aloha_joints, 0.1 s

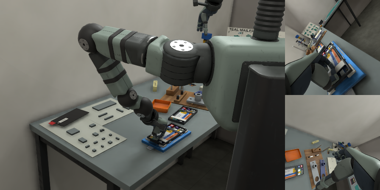R joints 142 -3 57 75 61 -23 -11, 561 12 403, 0 0 -100, 100 0 0, 81, tips 13 -10 103, 18 89 104, 3 90 105, -11 90 102. L joints 106 54 5 132 -26 27 -106, 326 200 17, 4 -4 -100, -74 67 -6, 0, tips 14 -33 86, 17 -43 88, 6 -37 56, -8 -33 51. Torso joints 822. Base. Camera -673 388 618, 92 -10 -38, -9 -99 5
[1.842, 0.936, 0.095, 2.302, -0.445, 0.476, -1.853, 0.00, 0.014, -0.033, 0.086, 0.017, -0.043, 0.088, 0.006, -0.037, 0.056, -0.008, -0.033, 0.051, 2.472, -0.049, 0.998, 1.303, 1.063, -0.395, -0.192, 1.00, 0.013, -0.010, 0.103, 0.018, 0.089, 0.104, 0.003, 0.090, 0.105, -0.011, 0.090, 0.102, 0.822, 0.000, 0.000, 0.000]

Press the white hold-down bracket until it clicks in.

[1.810, 0.930, 0.105, 2.280, -0.451, 0.472, -1.857, 0.00, 0.015, -0.036, 0.087, 0.017, -0.039, 0.088, 0.006, -0.037, 0.055, -0.008, -0.033, 0.049, 2.470, -0.054, 0.994, 1.291, 1.063, -0.401, -0.197, 1.00, 0.013, -0.010, 0.103, 0.018, 0.089, 0.104, 0.003, 0.090, 0.105, -0.011, 0.090, 0.102, 0.821, 0.000, 0.000, 0.000]
